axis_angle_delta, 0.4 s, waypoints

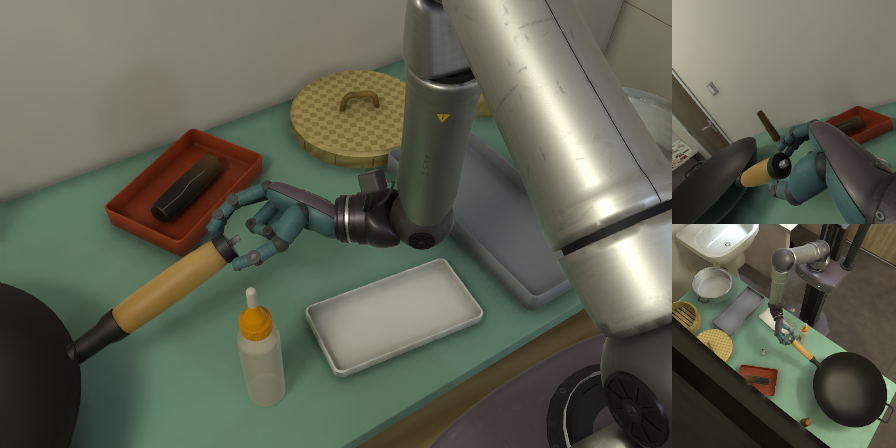R 511 150 1030, 1 95 -33, 98 5 17, 42, tips 15 17 125, 24 74 126, 6 74 125, -10 43 56, -22 41 51. Base. Camera 13 307 1620, 57 -36 -74, -52 -85 1

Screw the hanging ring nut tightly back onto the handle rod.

position: 0.1 -3.4 1.2; gripper: 5.1; thumb: 0.0 -0.4 0.0; index: 0.0 0.6 0.0; middle: 0.0 0.6 0.0; ring: 0.0 -0.2 0.6; little: 0.0 -0.1 0.5
